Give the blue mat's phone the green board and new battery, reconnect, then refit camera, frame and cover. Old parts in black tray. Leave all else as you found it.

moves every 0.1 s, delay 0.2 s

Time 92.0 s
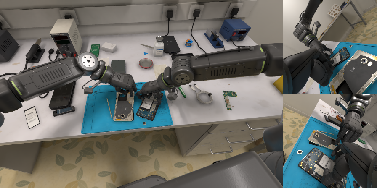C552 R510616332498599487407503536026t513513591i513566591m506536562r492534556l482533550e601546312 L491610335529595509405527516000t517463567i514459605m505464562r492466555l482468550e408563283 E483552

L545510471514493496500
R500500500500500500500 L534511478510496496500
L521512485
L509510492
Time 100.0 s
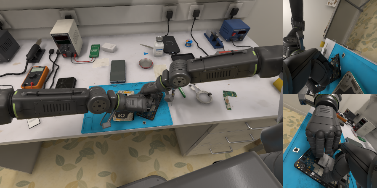C552 R509620334498599488407502537021t515517592i518563592m506538553r492536547l482535543e599548314 L506618324533587536406531511000t517463567i514460605m505464562r492466555l482468550e407560284 E483552

R500496500
R500497500 Li501505498
R500497500
Re498496501 Li501504499
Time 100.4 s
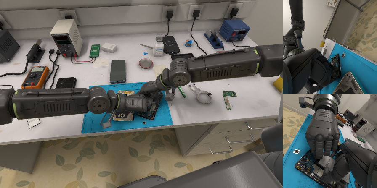C552 R509618334498599488407502537022t514516592i514563592m506538553r492536547l482535543e600548314 L506619324533587536405531511000t517463567i514460605m505464562r492466555l482468550e407560284 E483552

Li501504499
hold
hold
hold
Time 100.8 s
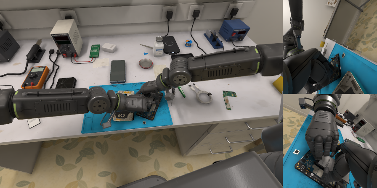C552 R509618334498599488407502537022t514516592i514563592m506538553r492536547l482535543e599547314 L506619324533587536405531511000t517463567i514460605m505464562r492466555l482468550e407560284 E483552

R504496510 L500500499
R507491518t501522490i503480490 L497489502498501502500
R510479522t501520491i503481492 L487480513492504504500
R512469520t501519492i503483493 L474473526485508505500
R520469526500502500500t501518492 L463472535478512505500i500499500
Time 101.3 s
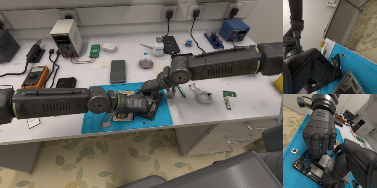C552 R510617336498599488407502537022t514516592i514563592m506538553r492536547l482535543e600546313 L506618323532588535405530511000t517463567i515460605m505464562r492466555l482468550e407560283 E483552

R530477536499504501500t501517493 L458474539474515504500i499498501
R539488546498506502500i502484493 L463478536476514503500i499496501
R544495551498507502500 L471483528481511502500i499498501
R546498552498507502500t501516494e504504496 L482489517488507501500i500498501
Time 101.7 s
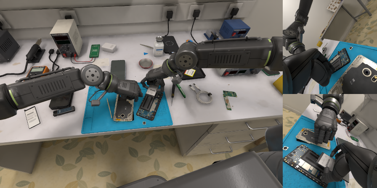C552 R516608344497599488408502539022t514516591i515563592m506538553r492536547l482535543e603545310 L496611333528595515405526515000t517463567i515463604m505464562r492466555l482468550e408564283 E483552

R547499552498507502500 L490495507494503501500i500500501
R546499553498507502500
R546499553498507502500
R546500553499507501500 L499500499
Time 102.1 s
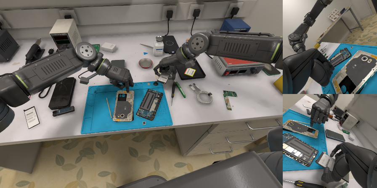C552 R530607360494599485411501545022t514516591i515563592m506538553r492536547l482535543e606546307 L489606339528596495406528520000t517463567i515460605m505464562r492466555l482468550e415563287 E483552

R547500553499507501500 Li500501500
R546500553499507501500
R546501552498507502500e467512526 Li500501500
R542507548499506501500e459514529 Li500499500
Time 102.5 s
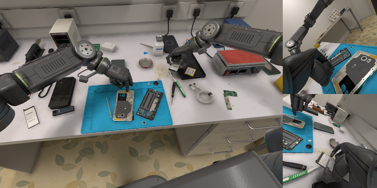C552 R545606378490598483414501552022t514516591i515563592m506538553r492536547l482535543e603548310 L488606339527596495406528519000t517463567i515460604m505464562r492466555l482468550e415563287 E483552

R536514541499505501500
R524520527500504500500
R512523514 Li500499501
R504518504 Li500499500
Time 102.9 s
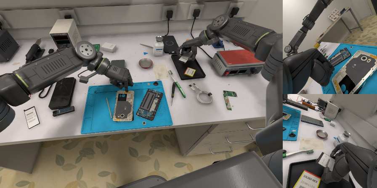C552 R558609394487597481418500557022t514516591i515563592m506538553r492536547l482535543e592553318 L488606339527596495406527519000t517463567i515461604m505464562r492466555l482468550e415563287 E483552

hold
R499504498 Li499499501
Li500501500
Li499500500
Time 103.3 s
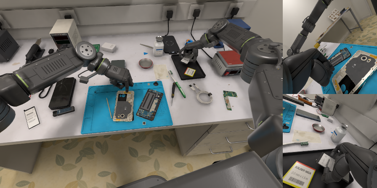C552 R562615398486597482419500559022t514516591i515563592m506538553r492536547l482535543e585558321 L488607339527596495406527519000t517463567i515461604m505464562r492466555l482468550e415563287 E483552

R499499498
Li500498501
Li500499500
hold
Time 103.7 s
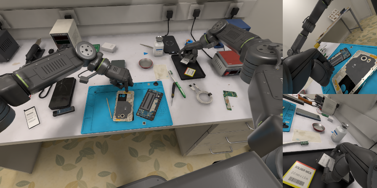C552 R562615398487597482419500559022t514516591i515563592m506538553r492536547l482535543e585558321 L488607339527596495406528519000t517463567i515462604m505464562r492466555l482468550e415563287 E483552

Li500499500
R499498497
R498498496
R498498496
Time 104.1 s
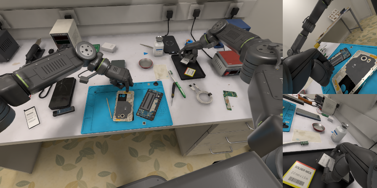C552 R562615398487597482419500559022t514516591i515563592m506538553r492536547l482535543e584558321 L488607339527596495406528519000t517463567i515460604m505464562r492466555l482468550e415564287 E483552

hold
hold
hold
R499503499500500502500
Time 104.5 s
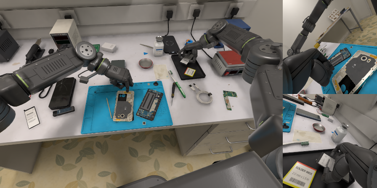C552 R561615397487597482419500559022t514516591i515563592m506538553r492536547l482535543e586558321 L488607339527596495406528519000t517463567i515460604m505464562r492466555l482468550e415564287 E483552

R499507499500500503500
R498511499500500503500
R498513499
R499512498
R499509498
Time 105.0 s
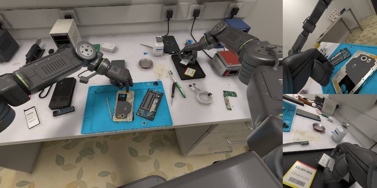C552 R561617398484597481419498559022t514516591i515563592m506538553r492536547l482535543e584560322 L488607339527596495406528519000t517463567i515460604m505464562r492466555l482468550e415564287 E483552

R499505498
hold
hold
hold
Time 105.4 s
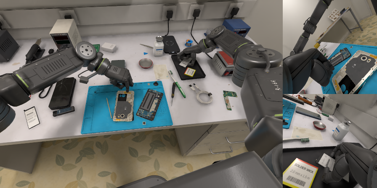C552 R561621398484597481419498559022t514516591i515563592m506538553r492536547l482535543e581563322 L488607339527596495406528519000t517463567i515460604m505464562r492466555l482468550e415564287 E483552

L499499499
hold
Rt502512497i501488496
Rt500504499i500496499
Rt500499500i500501500
Ri500502500
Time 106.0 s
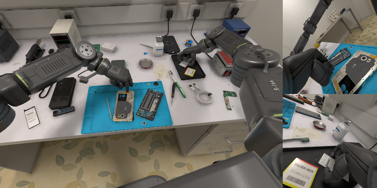C552 R561621398484597481419498559022t514516591i515563592m506538553r492536547l482535543e580563323 L488607339527596495406528519000t517463567i515460604m505464562r492466555l482468550e415564287 E483552

Rt500497500i500503500
Rt499497500i499503500m500499502r500500501l500500501
Rm500499504r500498503l500499503
Ri499501499m500500505r500497504l500498505
Ri499500499m500500505r500499504
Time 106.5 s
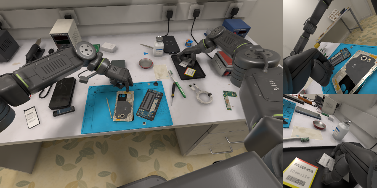C552 R561621398484597482419498559026t514513591i514566592m506538554r492536548l482535543e580563323 L488606339527596495406528519000t517463567i515460604m505464562r492466555l482468550e415563287 E483552

Rm500500505r500500502l500500503
R499498497r500500502l500500502
R499494497m500499503l501500501
R499490497r500500502l501500501
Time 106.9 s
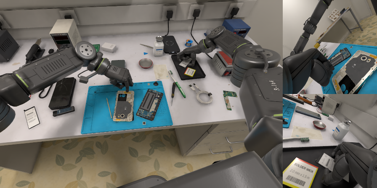C552 R561621398484597482419498559026t514513591i513566592m506537560r492534552l481533548e580563323 L488606339527596495406528519000t517463567i515460604m505464562r492466555l482468550e415563287 E483552

R500484497r500500502l501500501
R500481497
R500484497r500500502l500500501
R499489498
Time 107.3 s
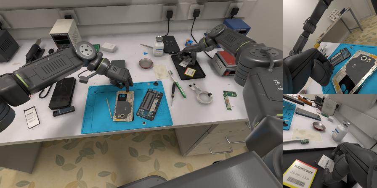C552 R561618398484597482419498559026t514513591i513566592m506536563r492534554l482533549e582561322 L488606339527596495406528519000t517463567i515460604m505464562r492466555l482468550e415563287 E483552

hold
hold
hold
R498487496t500502500i500497500 L507503496499493500500
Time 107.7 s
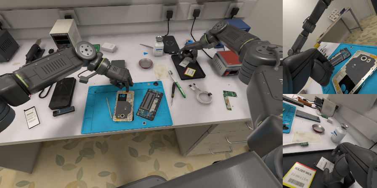C552 R561615398484597482419498559026t514513591i513566592m506536563r492534556l482533550e584559321 L488607339527596495406528519000t517463567i515460604m505464562r492466555l482468550e415563287 E483552

R495478491t500505500i500495500 L517506492499485500500
R486474478501498499500 L528510488498474499500e487498493
R476478463502496498500i501495500 L537512485498467499500e488492494
R467485450502494498500i500496500 L540513483498464498500e494480500
R462492442502493498500 L539513483499467497500e504467507
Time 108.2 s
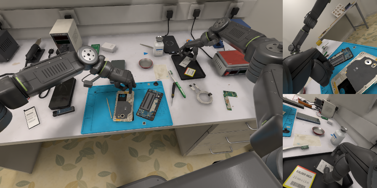C552 R560611396484597482419498559020t514516591i514562592m506536563r492534556l482533550e590556319 L493608338527596497404527507000t517463567i515460604m505464562r492466555l482468550e413564286 E483552

R460496439502493498500t500502500i500498500 L528514487499476497500
R460498439502493498500t500500499 L516515491500486497500
R459499439502492498500t501504498i501494498m500500498r500500499l500500499 L506512495
R459499439502492497500t500501500i500499500m499500500r500499500l501500500
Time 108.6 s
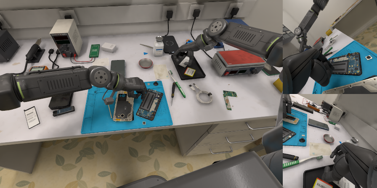C552 R549607380488598483415499553016t513518591i514558592m506536563r492534556l482533550e603551310 L505613334528596505408528472000t517463567i515460604m505464562r492466555l482468550e412555287 E483552

R459499439502492497500t501505499i501496498m500500499r500500499l500500499
R460499439502493497500t500500501i499503501m500500501r500500501l500500501
R460500440502493498500e503496496
R461503443502493498500e499495501
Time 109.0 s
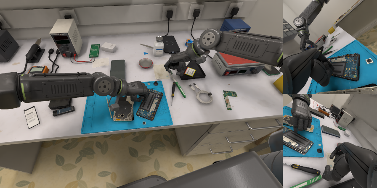C552 R537607362493599485411501546012t514521590i515555591m505536562r492534555l482533550e609549304 L506616333529595507410530467000t517463567i515460604m505464562r492466555l482468550e414554288 E483552

R467514451501493498500i500501500
R474524462501495498500
R484529475
R491527486
